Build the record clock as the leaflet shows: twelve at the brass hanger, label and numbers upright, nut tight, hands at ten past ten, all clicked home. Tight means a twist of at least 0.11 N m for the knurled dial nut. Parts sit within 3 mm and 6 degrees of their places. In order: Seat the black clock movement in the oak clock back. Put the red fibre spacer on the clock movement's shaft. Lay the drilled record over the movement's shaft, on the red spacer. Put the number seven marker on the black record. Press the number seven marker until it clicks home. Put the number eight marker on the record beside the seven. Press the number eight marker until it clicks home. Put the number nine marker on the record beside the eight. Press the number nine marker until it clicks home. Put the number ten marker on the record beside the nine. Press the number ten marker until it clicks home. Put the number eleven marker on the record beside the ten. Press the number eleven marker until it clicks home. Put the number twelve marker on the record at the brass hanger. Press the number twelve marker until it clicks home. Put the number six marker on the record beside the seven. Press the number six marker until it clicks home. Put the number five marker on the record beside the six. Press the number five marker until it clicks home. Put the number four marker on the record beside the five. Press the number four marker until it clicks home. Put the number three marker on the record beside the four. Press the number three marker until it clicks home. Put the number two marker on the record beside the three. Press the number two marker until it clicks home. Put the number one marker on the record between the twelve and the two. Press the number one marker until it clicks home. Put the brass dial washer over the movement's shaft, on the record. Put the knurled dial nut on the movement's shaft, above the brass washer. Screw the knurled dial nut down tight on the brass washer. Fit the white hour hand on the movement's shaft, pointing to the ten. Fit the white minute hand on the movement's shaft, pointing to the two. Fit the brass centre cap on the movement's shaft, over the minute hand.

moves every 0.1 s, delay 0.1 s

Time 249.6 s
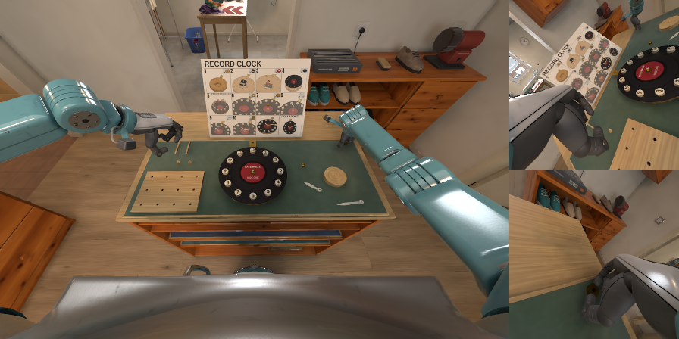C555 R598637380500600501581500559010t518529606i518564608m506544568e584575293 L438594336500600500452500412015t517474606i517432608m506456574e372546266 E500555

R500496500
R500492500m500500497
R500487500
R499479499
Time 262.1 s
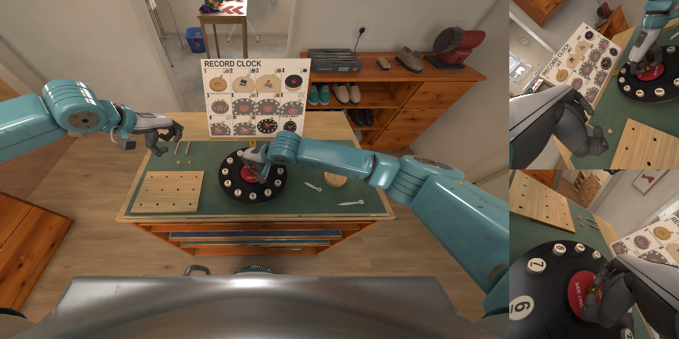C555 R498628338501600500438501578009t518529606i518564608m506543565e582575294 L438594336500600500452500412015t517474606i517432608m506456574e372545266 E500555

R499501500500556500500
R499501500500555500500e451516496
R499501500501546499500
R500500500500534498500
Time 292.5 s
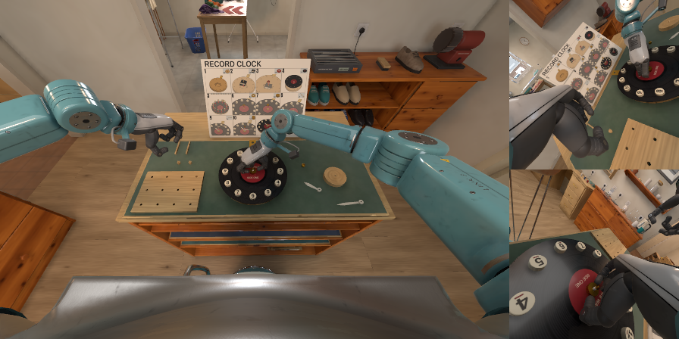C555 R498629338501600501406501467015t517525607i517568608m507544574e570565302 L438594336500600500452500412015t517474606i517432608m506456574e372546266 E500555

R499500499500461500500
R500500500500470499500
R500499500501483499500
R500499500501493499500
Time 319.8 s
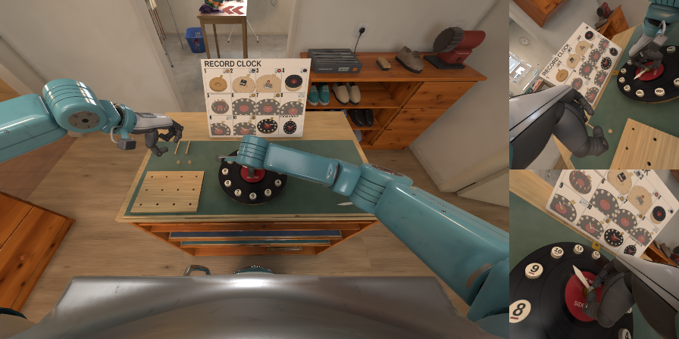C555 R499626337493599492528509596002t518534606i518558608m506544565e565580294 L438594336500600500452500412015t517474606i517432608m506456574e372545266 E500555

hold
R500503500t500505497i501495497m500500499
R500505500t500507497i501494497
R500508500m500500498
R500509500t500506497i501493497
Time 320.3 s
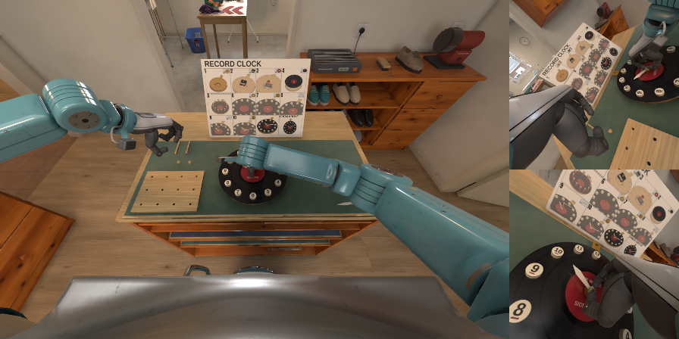C555 R499626338492599493528509596002t518534606i518558607m506544564e565581294 L438594336500600500452500412015t517474606i517432608m506456574e372546266 E500555

R500509499
hold
R500505500
R500502500
R500501500
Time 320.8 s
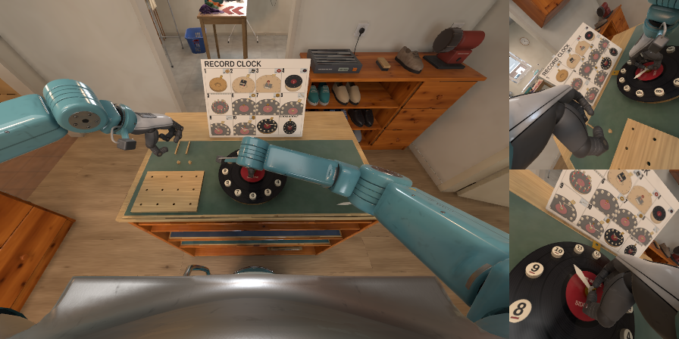C555 R498627338492599493528509596003t518534606i518558607m506544563e565581294 L438594336500600500452500412015t517474606i517432608m506456574e372546266 E500555

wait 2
R500501500t500503499i500497499
Rt500500499i500499500
R500500500t500499500i500501500
R500498500t500498500i500502500
R500491500t500497500i500503500
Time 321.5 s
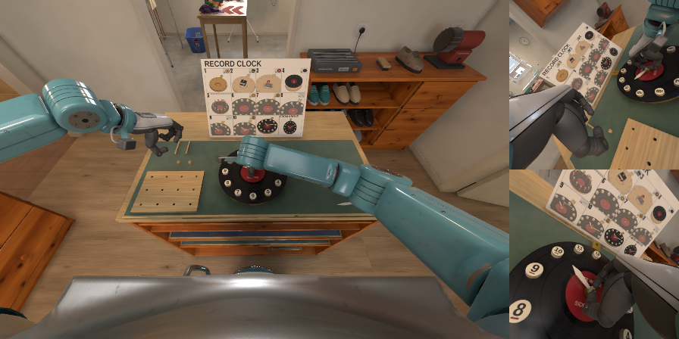C555 R499627337493599492528509596003t518533606i518558608m506544563e565581294 L438594336500600500452500412015t517474606i517432608m506456574e372545266 E500555

R501483499500499500500t500496500i499505500m500500501e503491506
R506479498500494500500i499505500m500499505
R512480497500488500500m500500506
R520486495500479500500i500502500m500500506
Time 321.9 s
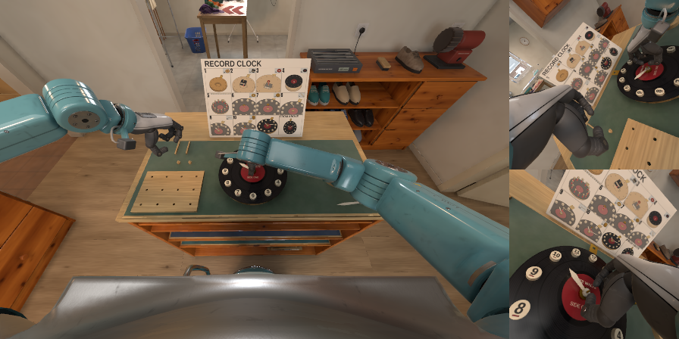C555 R500621337493599492524509597009t517529606i518564608m506544565e567578296 L438594336500600500452500412015t517474606i517432608m506456574e373545266 E500555

R525492493500472500500m500500506
R529496492499468500500
R529498492499468500500m500500503
R529499492500468501500e547484486
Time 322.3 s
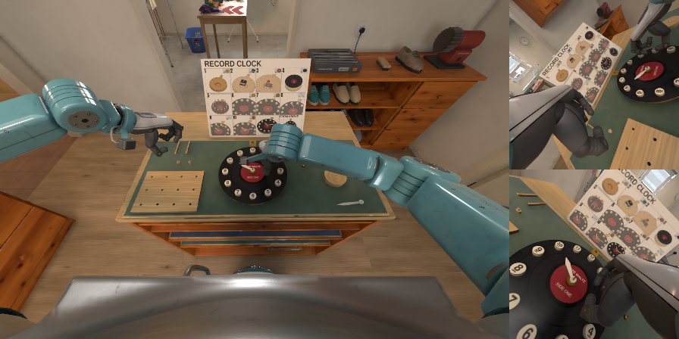C555 R509616334497599490488509599011t518529606i518566608m506544573e585574293 L438594336500600500452500412015t517474606i517432608m506456574e372545266 E500555

R529500491500468501500
R530501491499468500500
R530501491499468500500
R530501492499468500500
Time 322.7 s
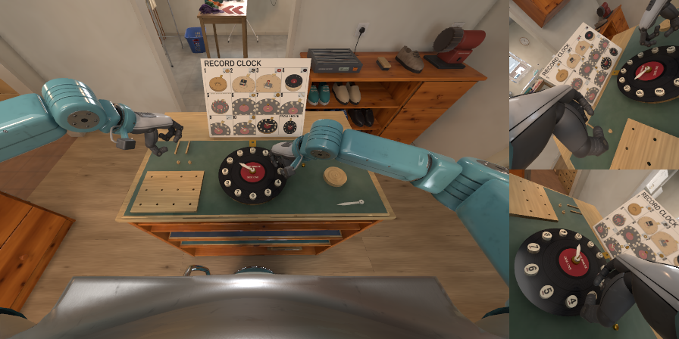C555 R522616330501599490444509582011t518529606i518566608m506544574e603567287 L438593336500600500452500412015t517474606i517432608m506456574e372545266 E500555

R529500492499468500500
R529500491500467501500
R530501491500467501500
R530501491500468500500
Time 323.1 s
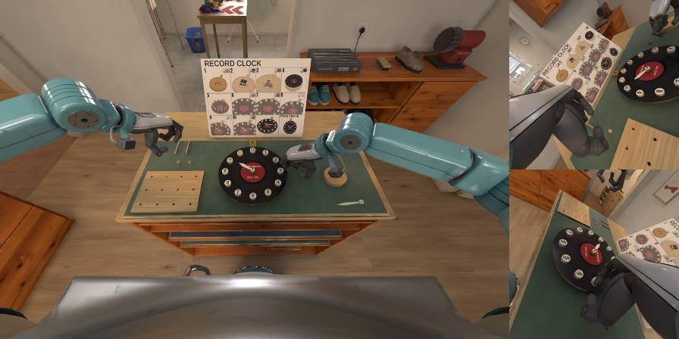C555 R534616326506599491413509548011t518529606i518566608m506544574e613561281 L438593336500600500452500412015t517474606i517432608m506456574e372545266 E500555

R529501491499468500500
R529500491499467501500
R530500491499467502500
R530501491499467502500
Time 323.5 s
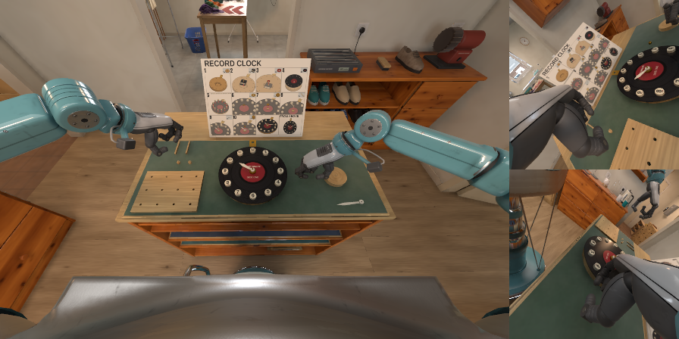C555 R547616323508600494400508503011t518529606i518566608m506544574e617559277 L438593336500600500452500412015t517474606i517432608m506456574e372545266 E500555

R529501491499467502500
R529501491500467501500e499496503
R530501491500467501500e498495504
R530501491499468501500e498496504
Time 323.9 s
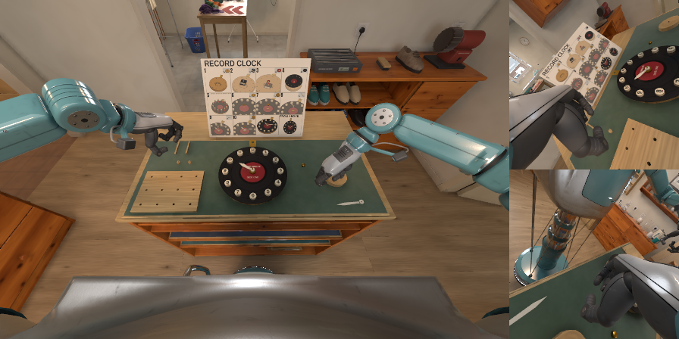C555 R560617319506600497410505457011t518529606i518566608m506544574e617558277 L438593336500600500452500412015t517474606i517432608m506456574e372545266 E500555

R530501491499468501500
R530501491499467501500
R530501491499467501500
R530502491499467501500
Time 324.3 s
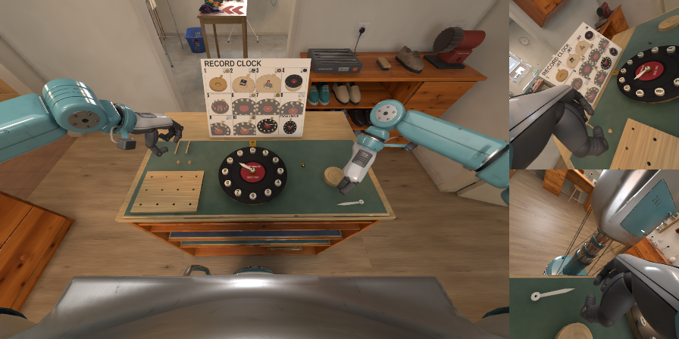C555 R572617315504600499439502421011t518529606i518566608m506544574e617557278 L438594336500600500452500412015t517474606i517432608m506456574e372545266 E500555

R530504491500468501500
R528506492500470501500
R524507493499473501500
R518509495499480501500
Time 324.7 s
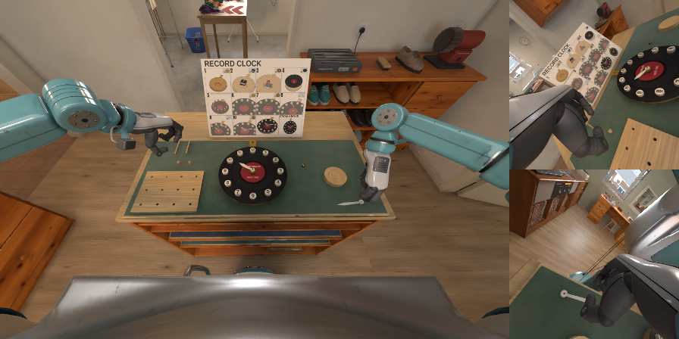C555 R584618312501600500481500402011t518529606i518566608m506544574e618557277 L438593336500600500452500412015t517474606i517432608m506456574e372545266 E500555

R511510497500488500500
R505507498
R501503499500498500500
hold
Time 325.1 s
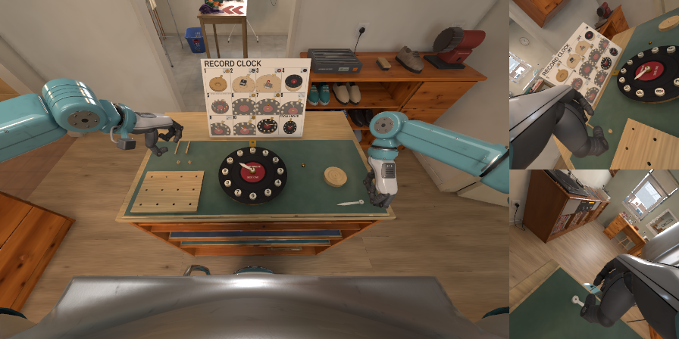C555 R590622310500600500501500400011t518529606i518566608m506544574e618557276 L438593336500600500452500412015t517474606i517432608m506456574e372545266 E500555

hold
hold
R500500502
R501501503501500499500
R501501503
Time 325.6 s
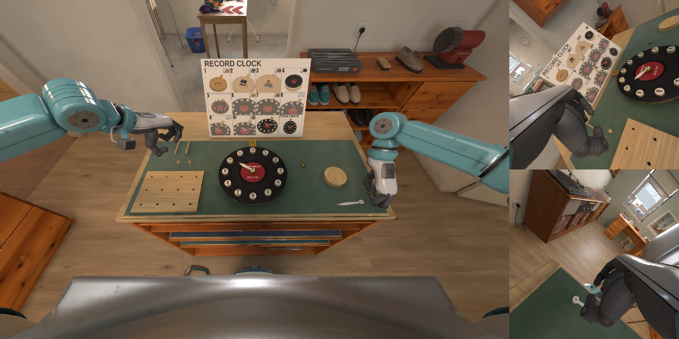C555 R590622310500600499502499400011t518529606i518566608m506544574e618557277 L438593336500600500452500412015t517474606i517432608m506456574e372545266 E500555

hold
hold
hold
hold
R499508499
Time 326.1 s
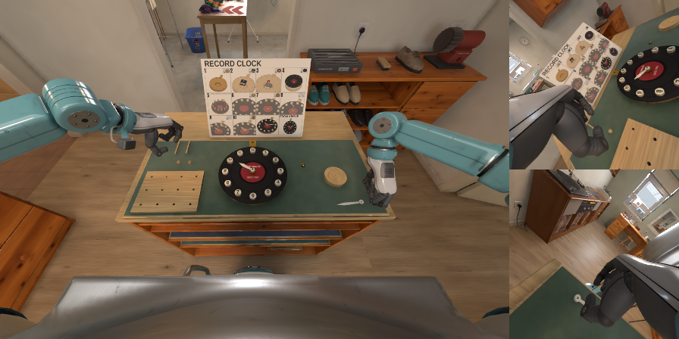C555 R590622311501600500502500400011t518529606i518566608m506544574e618557277 L438593336500600500452500412015t517474606i517432608m506456574e372545266 E500555

R499517499e497503502
R499523500
R500524501
R500521500
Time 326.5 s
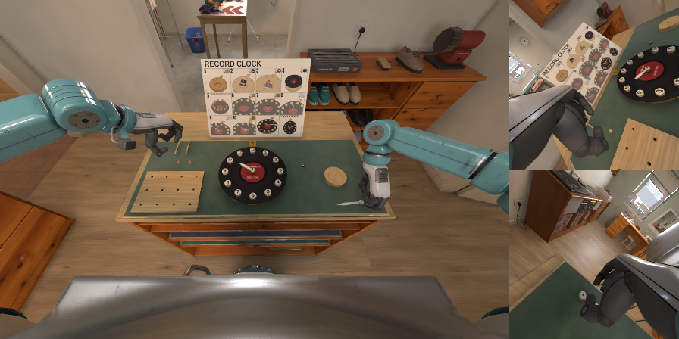C555 R590629311501600500502500400011t518529606i518566608m506544574e616559278 L438594336500600500452500412015t517474606i517432608m506456574e372545266 E500555

R500516499
R500512500
R500509500
R500505500
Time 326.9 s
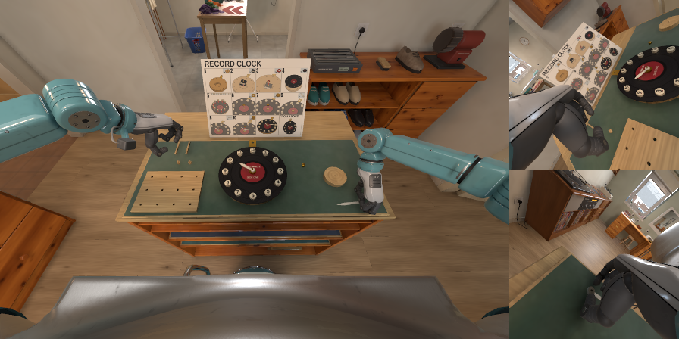C555 R590636311501600500502500400011t518529606i518566608m506544574e615562278 L438594336500600500452500412015t517474606i517432608m506456574e372545266 E500555

hold
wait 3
Rt500505501i500496501
hold
Rt500504500i500495500
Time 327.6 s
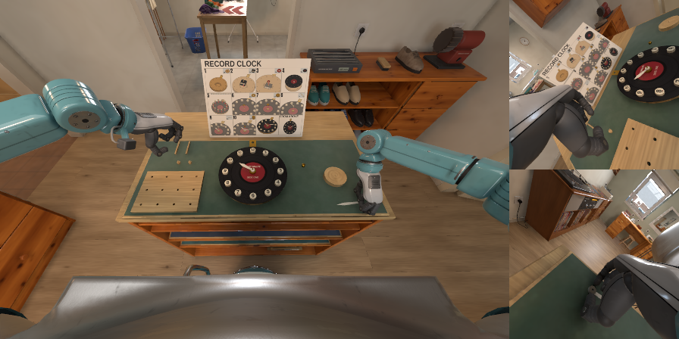C555 R590637311501600500502500400009t518530606i518565607m506544574e614563278 L438594336500600500452500412015t517474606i517432608m506456574e373546266 E500555

Ri501495500
Rt500501500i501495500
R500500501t500501500i501495500
Ri499500500
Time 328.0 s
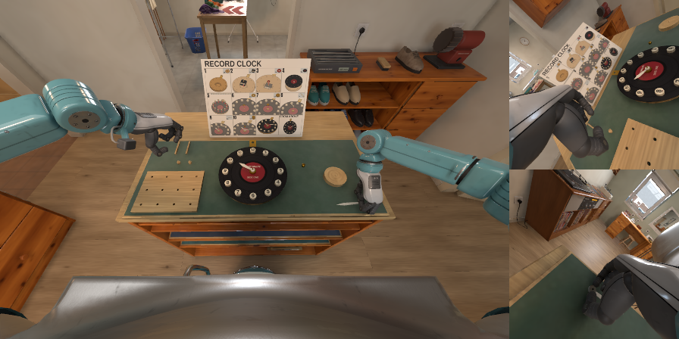C555 R590637311501600500502500400003t518534606i518560608m506544574e614563278 L438594336500600500452500412015t517474606i517432608m506456574e373546266 E500555

Rt500500499i500499499
Rt500502498i500498498m500500497
hold
Rt501503499i501496499m500500497
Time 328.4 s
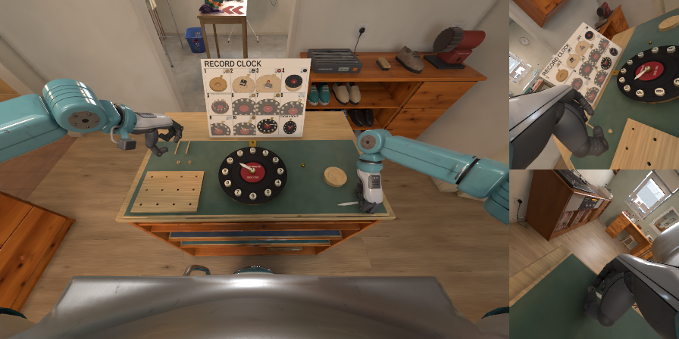C555 R590637311501600500502500400002t517534606i518559607m506544573e614563278 L438594336500600500452500412015t517474606i517432608m506456574e372545266 E500555

Rm500500497
Rm500500497
Ri500497499m500500497
Rt500503499m500500497
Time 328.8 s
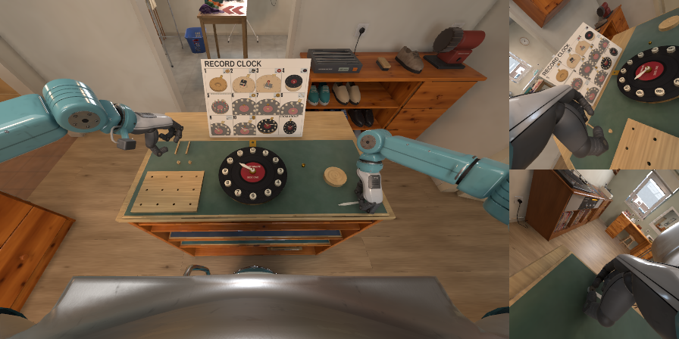C555 R590636311501600500502500400002t518534606i519559608m506544569e614563278 L438594336500600500452500412015t517474606i517432608m506456574e373545266 E500555

R500499500m500500497
R500496500
R500492500
R500487500
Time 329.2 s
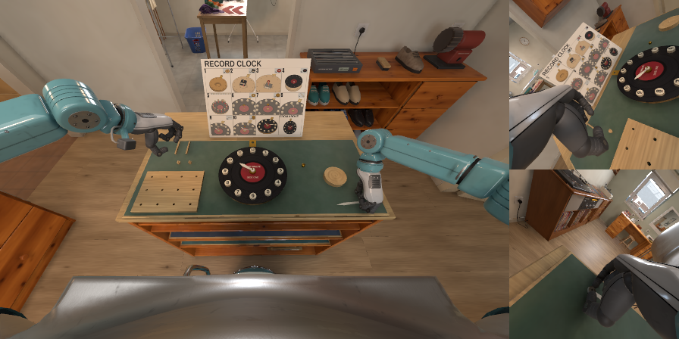C555 R590636311501600500502500400002t518534606i518558608m506544565e615562278 L438594336500600500452500412015t517474606i517432608m506456574e372545266 E500555

R499478500
R499466500500501500500
R491464503500508500500
R476472507500520501500
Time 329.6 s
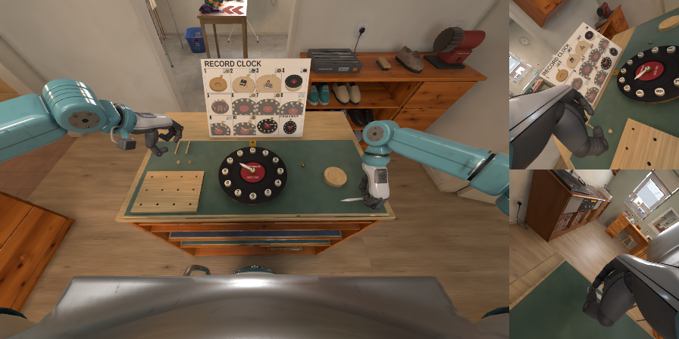C555 R590626311501600501501501400002t518534606i518558608m506544565e617559277 L438594336500600500452500412015t517474606i517432608m506456574e372545266 E500555

R465483511500529501500
R462492512499533500500
R462497511499533500500
R463498511500533501500e497502503
